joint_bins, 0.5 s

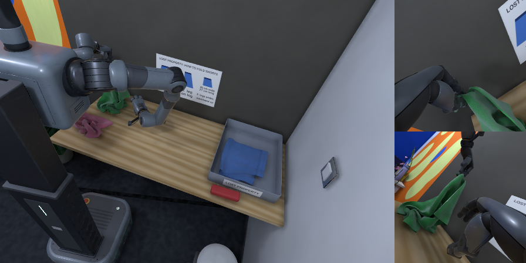R joints 59 61 -124 90 -85 -61 170, 491 -158 120, 58 41 -70, 58 40 71, 64, tips 17 6 124, 27 87 125, 6 87 124, -16 87 121. L joints 42 36 -52 109 14 -75 60, 620 37 310, 22 -2 -98, -97 14 -22, 0, tips 16 -37 124, 24 -52 125, 6 -52 125, -13 -48 121. Torso joints 807. Base. Camera -496 -589 954, 73 2 -69, 15 -98 14

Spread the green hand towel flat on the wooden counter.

134 135 125 129 117 129 136 171 128 128 128 128 128 128 128 128 128 128 128 128 138 125 136 145 131 105 127 0 128 128 128 128 128 128 128 128 128 128 128 128 128 128 128 128
